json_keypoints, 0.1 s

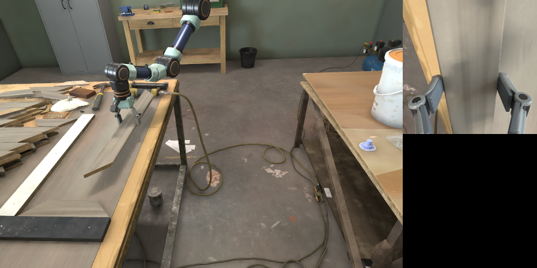R 508 -278 190, 0 0 -100, -6 -100 0, 73. Base. Camera 1464 144 779, -82 -9 -56, -7 100 -6
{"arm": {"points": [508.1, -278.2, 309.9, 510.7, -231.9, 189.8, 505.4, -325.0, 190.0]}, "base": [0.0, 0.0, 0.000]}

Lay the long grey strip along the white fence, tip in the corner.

{"arm": {"points": [507.9, -277.3, 311.2, 510.1, -235.7, 191.1, 505.4, -319.2, 191.3]}, "base": [23.3, -38.9, 0.000]}
